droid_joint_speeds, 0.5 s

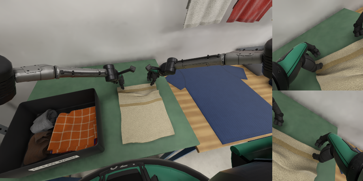R joints 93 47 -124 89 56 -28 73, 561 -211 899, -3 18 -98, 100 0 -3, 29, tips 15 25 125, 23 69 125, 6 69 125, -10 40 66, -21 39 60. L joints 89 13 -119 77 53 -43 94, 564 -26 900, -3 -18 -98, -100 -1 3, 30, tips 15 -24 124, 24 -70 125, 6 -69 125, -10 -40 66, -21 -39 60. Torso joints 357. Base. Head -11 49. Camera 90 -16 1410, 63 -13 -77, -20 -98 1

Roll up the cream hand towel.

[-0.08, -0.04, 0.01, -0.08, -0.01, 0.05, 0.00, 0.69, 0.000, 0.000, 0.000, 0.000, 0.000, 0.000, 0.000, 0.000, 0.000, 0.000, 0.000, 0.000, 0.000, 0.000, 0.000, -0.07, -0.04, -0.01, -0.08, -0.05, 0.02, 0.01, 0.68, 0.000, 0.000, 0.000, 0.000, 0.000, 0.000, 0.000, 0.000, 0.000, 0.000, 0.000, 0.000, 0.000, 0.000, 0.000, 0.000, 0.000, 0.000, 0.000, 0.00, 0.00]
